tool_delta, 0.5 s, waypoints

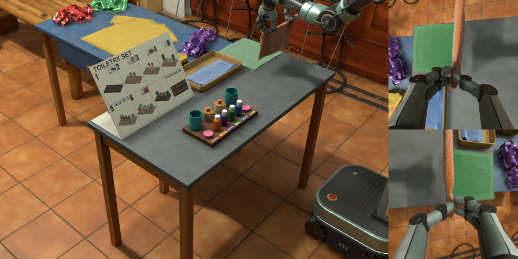R 467 913 2117, -35 93 -8, -73 -22 65, 0, tips 0 -6 142, 12 9 146, -12 9 145. L 332 913 1971, 5 93 36, 72 21 -66, 2, tips 0 8 143, 12 -11 146, -12 -11 146. Base. Camera 1117, 0 60 80, 100 -1 0

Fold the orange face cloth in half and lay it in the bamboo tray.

R503513491495499499500t500514493i500487494m500488494 L502488491505499501498t500486493i500515494m500514494 B500500500
